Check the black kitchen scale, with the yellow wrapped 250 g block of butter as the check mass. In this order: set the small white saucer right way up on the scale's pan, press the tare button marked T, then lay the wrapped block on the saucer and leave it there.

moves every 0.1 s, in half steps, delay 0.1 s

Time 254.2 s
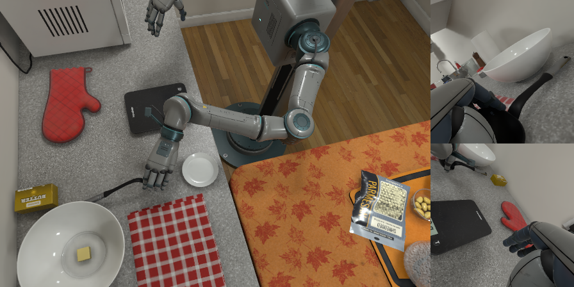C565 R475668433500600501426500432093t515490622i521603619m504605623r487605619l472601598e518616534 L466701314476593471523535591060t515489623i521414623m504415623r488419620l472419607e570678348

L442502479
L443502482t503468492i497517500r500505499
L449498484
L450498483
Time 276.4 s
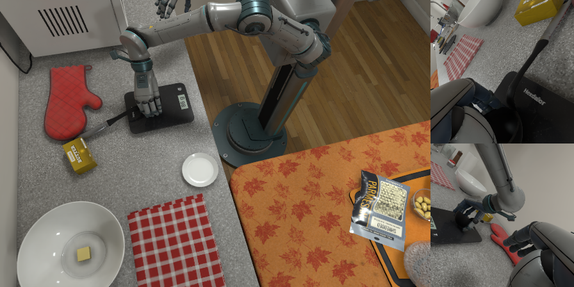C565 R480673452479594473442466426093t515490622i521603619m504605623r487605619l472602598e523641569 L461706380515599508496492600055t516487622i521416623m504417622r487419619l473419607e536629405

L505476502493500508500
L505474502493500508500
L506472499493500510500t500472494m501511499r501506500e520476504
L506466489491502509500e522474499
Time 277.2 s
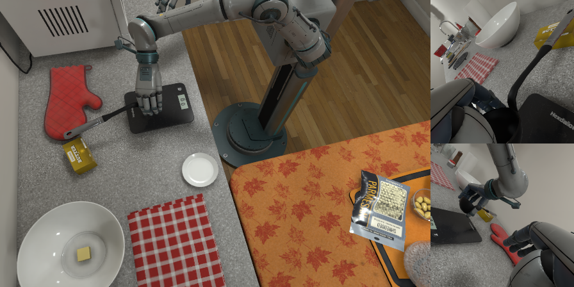C565 R480673453479594473442466426093t515490622i521603619m504605623r487605619l472602598e523641569 L463692369507600493506506600055t515486622i522415623m504416623r487419619l473419607e545620404

L497492400489526494500
L497498395488528497500e516506444
L498498391488528497500e520508440
L498498393488528497500e519510442
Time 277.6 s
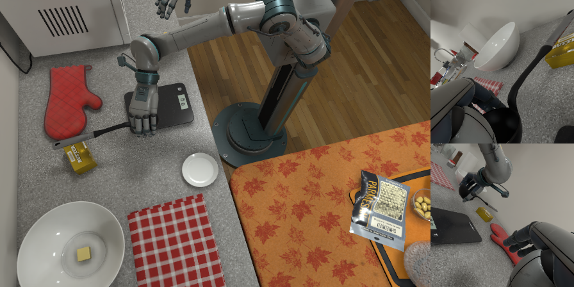C565 R480673453479594473442466426093t515490622i521603619m504605623r487605619l472602598e523641569 L462691347508598484527513595055t515486621i522415623m504416623r487419619l473419607e548621392

L498498393487528500500
L496500396487528501500
L494502397488526499500
L491510400488524499500e507534448
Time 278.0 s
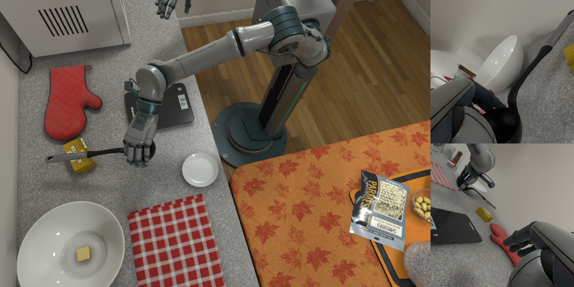C565 R480673453479594473442466426093t515490622i521603619m504605623r487605619l472602598e523641569 L462691324505597474546521586055t515486621i522416623m504416623r487419619l473419607e551625381

L487516407488522499500
L485518416490520498500
L485516430493518499500t499473494m500512498r502507499
L489524448495514498500
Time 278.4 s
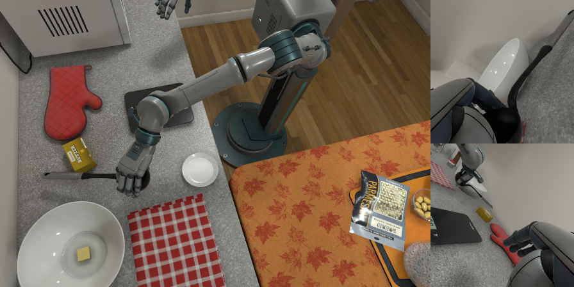C565 R480673452479594473442466426093t515490622i521603619m504605623r487605619l472602598e523641569 L459695305503595467559525577055t515486621i522416623m504416623r487419619l473419607e550634372

L493532470496508497500
L495536485496504497500
L496536495497502499500
L497534499499502498500
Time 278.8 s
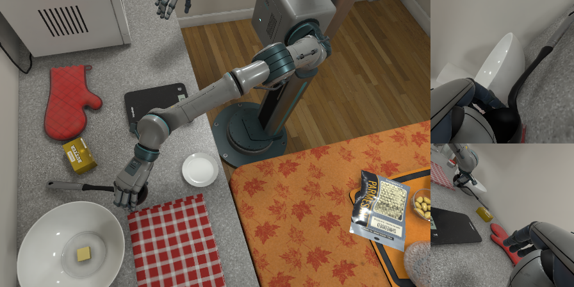C565 R480673452479594473442466426093t515490622i521603619m504605623r487605619l472602598e523641569 L458702300504594465563525574055t515486621i522416623m504416622r487419619l473419607e548640371

L499526498499502498500
L500514500
hold
hold
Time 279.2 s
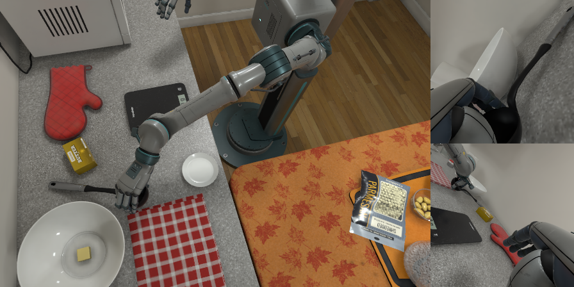C565 R480673452479594473442466426093t515490622i521603619m504605623r487605619l472602598e523641569 L458706300504594465563525573055t515486621i522416623m504416622r487419619l473419607e547641371

L500500500
Le505504491
Le512512479
L502502499e515518471
Le521522468
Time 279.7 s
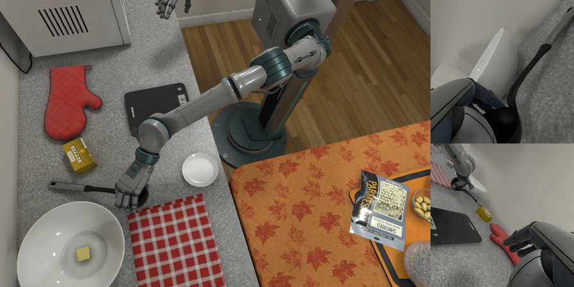C565 R480673453479594473442466426093t515490622i521603619m504605623r487605619l472602598e523641569 L458706300504594465563525573055t515486621i522416623m504416622r487419619l473419607e549643367

L502502499502500499500e517526470
Le516528473
L500502500e515530475
L500504500e514530478
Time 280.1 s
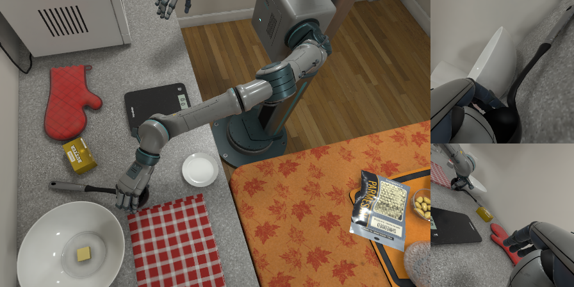C565 R480673452479594473442466426093t515490622i521603619m504605623r487605619l472602598e523641569 L458706300504594465564524573055t515486621i522416623m504416622r487419619l473419607e553649361

Le512534479
L500502500e509532482
L503504501e509536482
Le508536483
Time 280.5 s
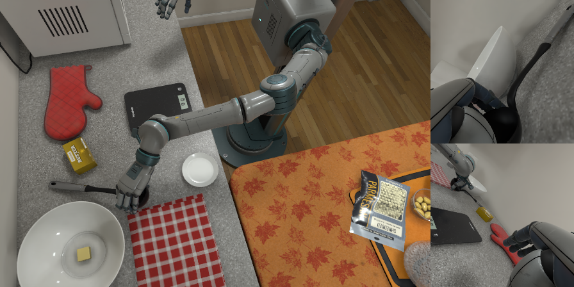C565 R480673452479594473442466426093t515490622i521603619m504605623r487605619l472602598e523641569 L458706300504594465564525573055t515486621i522416623m504416622r487419619l473419607e556656357

L500504500501500497500e502536490
Le502532495
L501504502e501534493
L501504502t498473494i498518499m501511499r503507500e504536494
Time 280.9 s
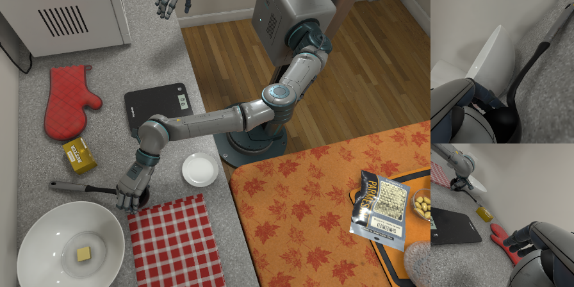C565 R480673452479594473442466426093t515490622i521603619m504605623r487605619l472602598e523641569 L458706300504594465564524573055t515486621i522415623m504416622r487419619l473419607e556664355

L501504502e500538496
Re499500498 Le497536499
Re499500498 L498502501e496534502
L498502501e497530504
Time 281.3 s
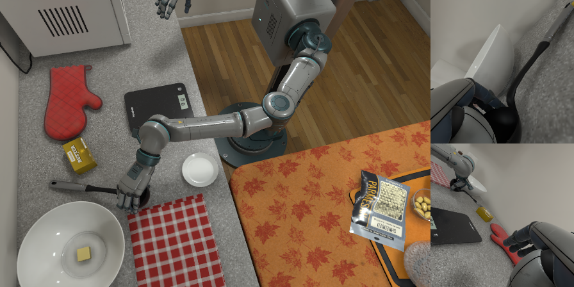C565 R480673452479594473442466426093t515490622i521603619m504605623r487605619l472602598e523641569 L458706300504594465564525573055t515486621i522415623m504416623r487418620l473419607e556672355

L501502502
hold
hold
hold
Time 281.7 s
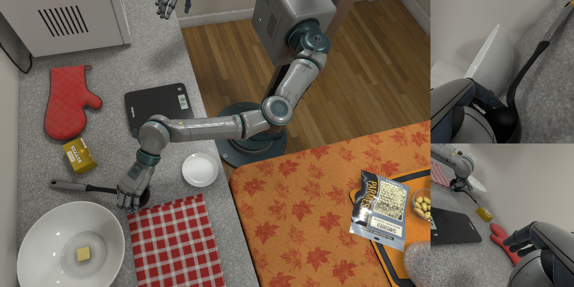C565 R480673452479594473442466426093t515490622i521603619m504605623r487605619l472602598e523641569 L458706300504593465564525573055t515486621i522415623m504416623r487418620l473419607e557674355

L501498511501502497500
L504496522501506497500
L507494525502510499500
L508496521502514499500
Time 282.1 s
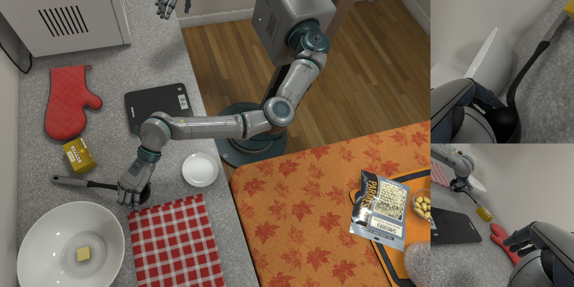C565 R480673453479594473442466426093t515490622i521603619m504605623r487605619l472602598e523641569 L459705304503594465567524571055t515486621i522415623m504416623r487418620l473419607e559674353

L507498510502516499500
L506500499501518497500
L508500494501520497500
L507500492500520500500t497473494r502507499
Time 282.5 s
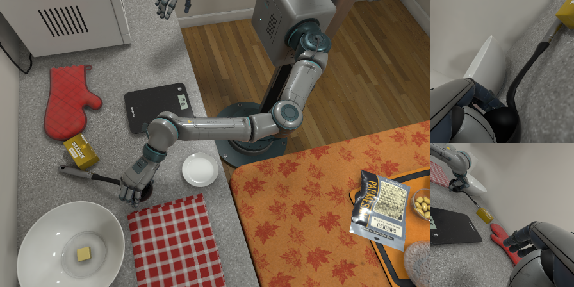C565 R480673452479594473442466426093t515490622i521603619m504605623r487605619l472602598e523641569 L460705304499594466575523561055t516486622i521415623m504416623r487418620l473419607e565673350

L507500492500520500500
L507500490502520499500
L508500489502520499500
L508500489500518500500
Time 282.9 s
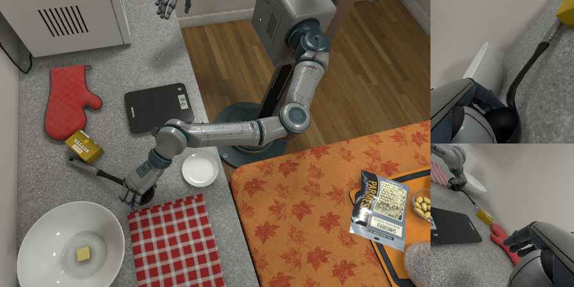C565 R480673452479594473442466426093t515490622i521603619m504605623r487605619l472602598e523641569 L461705302494594467583523550055t515486621i521415623m504416623r487418619l473419607e569673348

L507500488500518500500
L507500488499520498500
L507500488499520498500
L507500490500518500500
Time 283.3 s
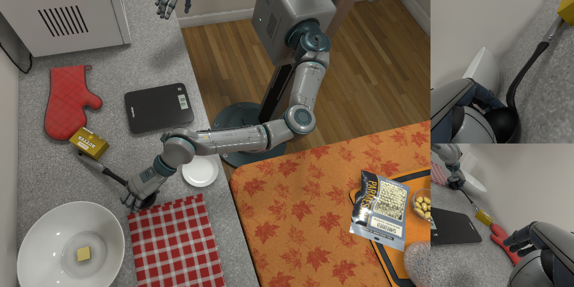C565 R480673452479594473442466426093t515490622i521603619m504605623r487605619l472602598e523641569 L463705300489594467590524538055t515486621i521415623m504416623r487418619l473419607e573673347

L510502493502516499500
L516500501502514499500
L523498511e530508493
L527496516t496473494r503507499
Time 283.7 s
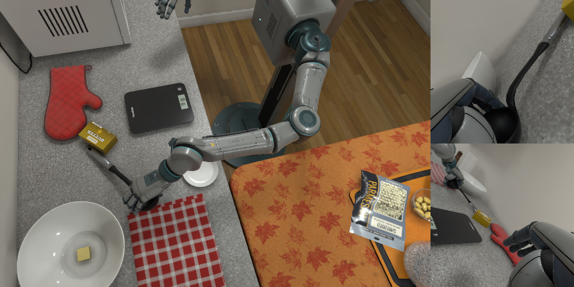C565 R480673452479594473442466426093t515490622i521603619m504605623r487605619l472602598e523641569 L466705300486594469592524530055t515486621i521415623m504416623r487418619l473419607e577674346

L518494511500494500500
L510490502501484502500
L505486497504478503500
L507480497504476505500
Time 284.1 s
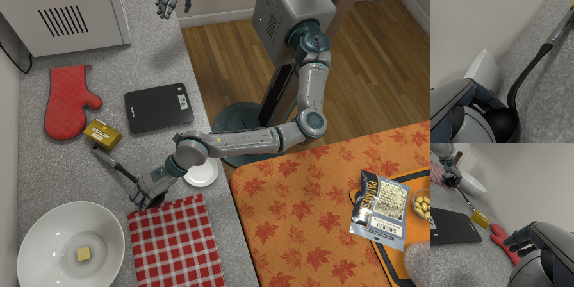C565 R480673453479594473442466426093t515490622i521603619m504605623r487605619l472602598e523641569 L469703301488594469588525540055t512486621i521416623m505416623r488417619l473419607e580674345

R500500500 L518466500511478504500t501473494
L533454504517480503500
L550454512519480502500
L564466519519478498500
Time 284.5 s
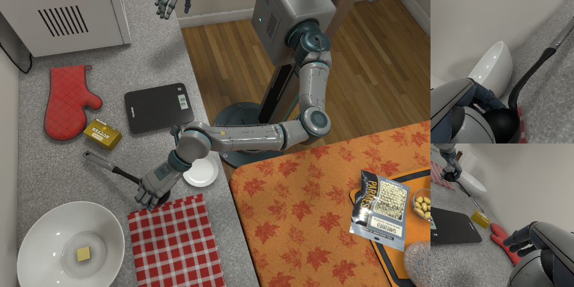C565 R480673452479594473442466426093t515490622i521603619m504605623r487605619l472602598e523641569 L478694303490597478579521558054t512486621i521416623m505416623r488418619l473419607e584671345

L561478518516480497500t502474495
L551484514514484496500
L528494509t503474495i498517499
L508498503
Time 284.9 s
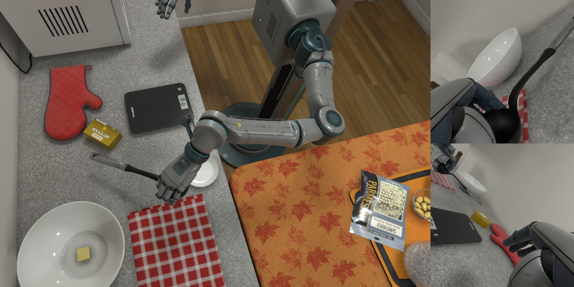C565 R480673452479594473442466426093t515490622i521603619m504605623r487605619l472602598e523641569 L487691306494599485574515566055t513486621i521416623m505416623r488418619l473419607e591669344

hold
L500500500501500502500
hold
hold
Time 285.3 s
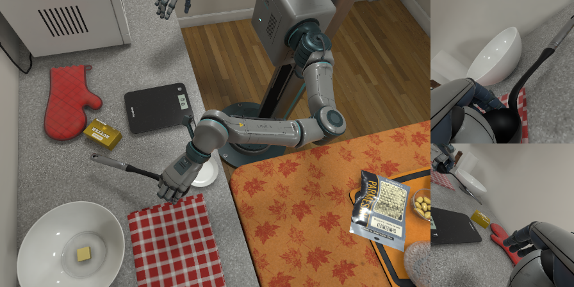C565 R480673452479594473442466426093t515490622i521603619m504605623r487605619l472602598e523641569 L487692306494599485574515566055t514486621i521416623m505416623r488418619l473419607e591669344

L524500504503490501500
L553502509504480503500
L578500510502472504500
L596500512502466504500t502473494r501507500
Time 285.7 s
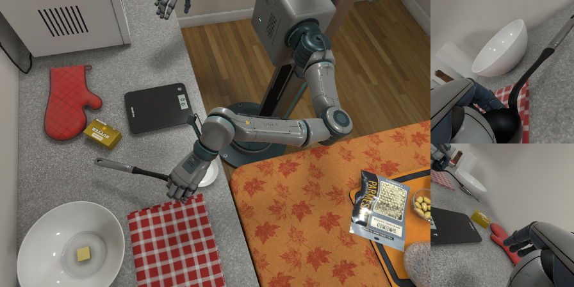C565 R480673452479594473442466426093t515490622i521603619m504605623r487605619l472602598e523641569 L497692308494599486564515576055t514486621i521416623m505416623r488418619l473419607e600669344

L600502515502464504500
L602504514504464503500
L601504513504464503500
L605504513504462503500e574496525
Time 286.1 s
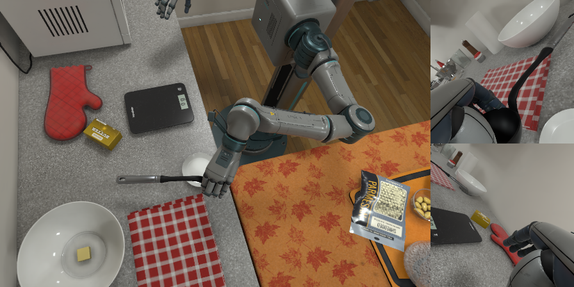C565 R480673452479594473442466426093t515490622i521603619m504605623r487605619l472602598e523641569 L519693311495599486541515590055t516486621i521416623m504416623r488419619l473419607e617670348

L602502514501464502500e568492528
L603502512501462502500e565492531
L596502508501462502500
L588500505501464502500
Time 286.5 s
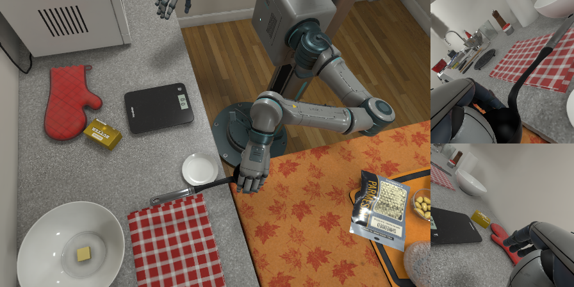C565 R480673453479594473442466426093t515490622i521603619m504605623r487605619l472602598e523641569 L541694314497599485514516598055t516486621i521416623m504416623r488419619l473419607e631668354

L578500501501464502500
L574500498502462499500
L569498496501462497500
L565498494499464498500
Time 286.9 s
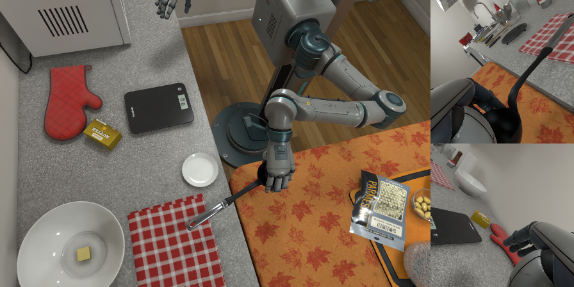C565 R480673452479594473442466426093t515490622i521603619m504605623r487605619l472602598e523641569 L558694314501599485486515598055t516486621i521416623m504416623r488419619l473419607e639667359

L565500494500464500500
L568498495500462500500
L568498495500462500500
L565500492500462500500
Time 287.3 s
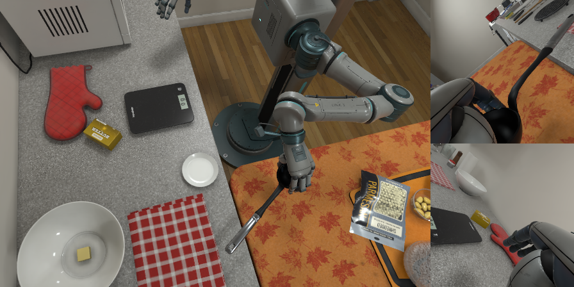C565 R480673452479594473442466426093t515490622i521603619m504605623r487605619l472602598e523641569 L572694313505599485460515590055t516486621i521416623m504416623r488419619l473419607e644663364

L565502487501462497500
L565502483501462497500t499473494e510464517
L561506476499464498500e507452519
L559508466499464498500e496456511
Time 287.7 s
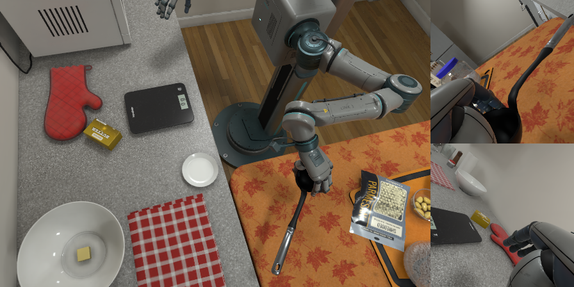C565 R480673452479594473442466426093t515490622i521603619m504605623r487605619l472602598e523641569 L586695310510599488436516575055t515486621i521416623m504416623r488419619l473419607e646655368

L556512459499464498500e489468501
L551516454499464498500e482468495
L551526454499464498500e480476490
L548534460499468498500
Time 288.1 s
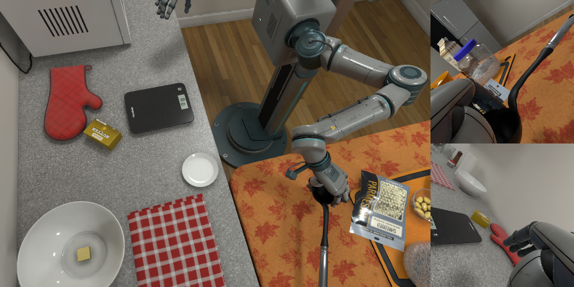C565 R480673452479594473442466426093t515490622i521603619m504605623r487605619l472602598e523641569 L598699300514599491418516555055t515486621i521416623m504416623r488419619l473419607e642649367

L538536469501476497500
L524530480501484497500
L511518490
L504506498498498501500
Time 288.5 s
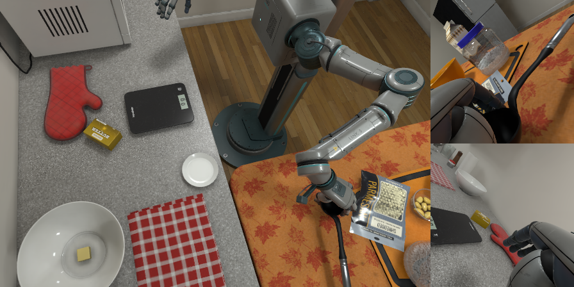C565 R480673452479594473442466426093t515490622i521603619m504605623r487605619l472602598e523641569 L604705295516599494412517544055t515486621i521416623m504416623r488419619l473419607e640650364

hold
hold
L498512501501500502500
L498526501502500504500
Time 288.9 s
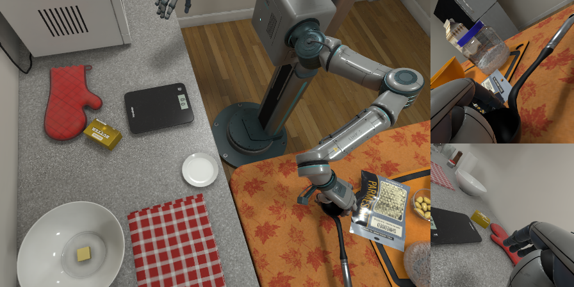C565 R480673453479594473442466426093t515490622i521603619m504605623r487605619l472602598e523641569 L604706295515599494411516543055t515486621i521416623m504416623r488419619l473419607e640650364

L500528500502500504500
L500522500502500504500t500480497i499513500m500509500r501505500
L500512500t500493499i500504500m500503500r501502500
L500504500501502502500t500501500i500499500m500499500r500499500l500499500
